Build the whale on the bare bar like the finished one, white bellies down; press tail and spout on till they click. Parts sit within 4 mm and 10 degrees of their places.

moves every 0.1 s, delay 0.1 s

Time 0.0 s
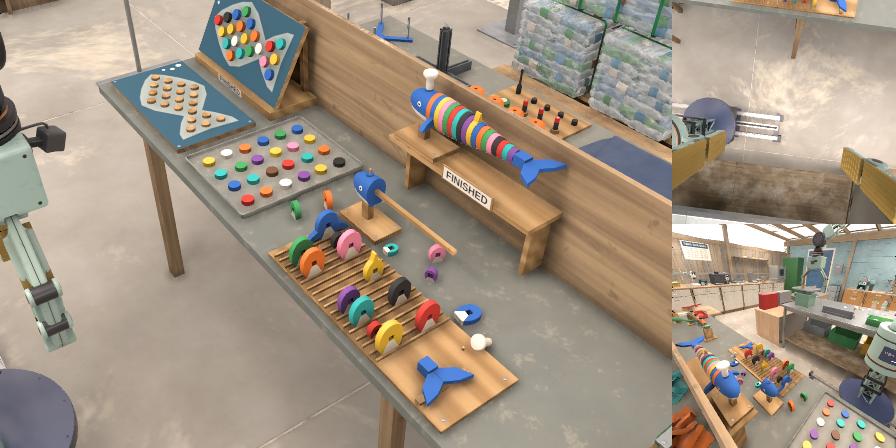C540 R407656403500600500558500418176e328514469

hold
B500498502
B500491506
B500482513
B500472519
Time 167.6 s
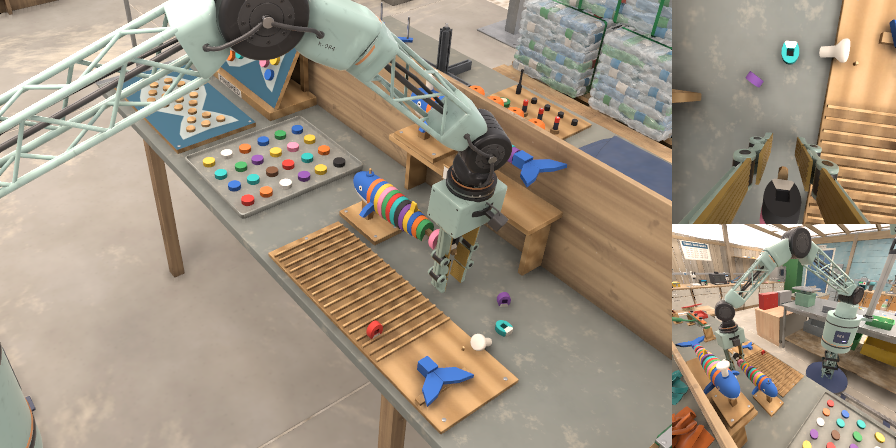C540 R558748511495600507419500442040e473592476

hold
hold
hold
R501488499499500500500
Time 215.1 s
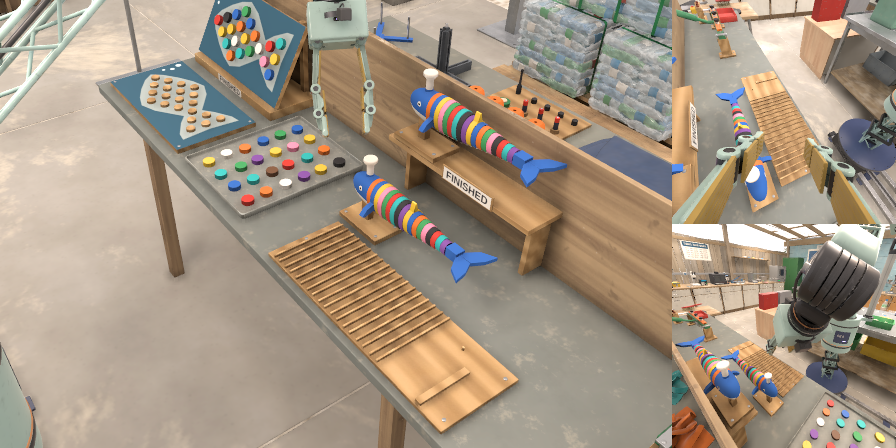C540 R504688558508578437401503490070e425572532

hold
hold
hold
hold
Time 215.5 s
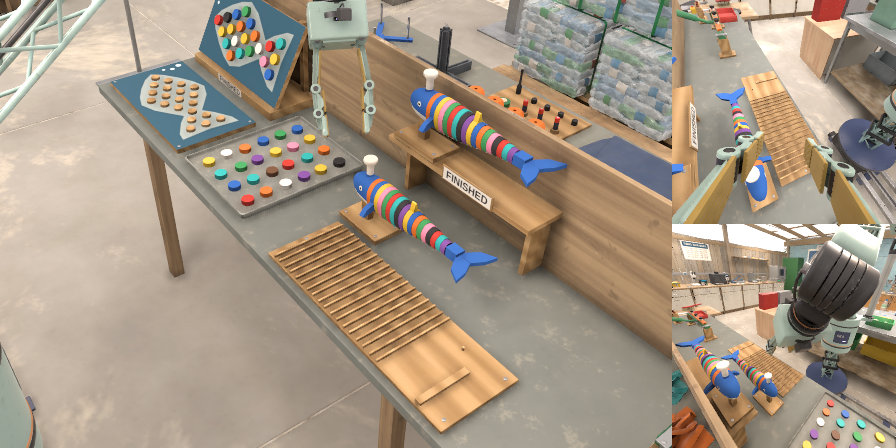C540 R504688558508578437401503490070e425572532

done
